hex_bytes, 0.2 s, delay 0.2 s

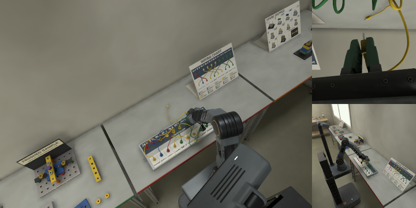R 79 1105 684, -37 74 57, -75 13 -65, 12. Base. Camera 1287, -11 81 58, 99 13 0

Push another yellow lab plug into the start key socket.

94C83C8127D889D857FFF800800800
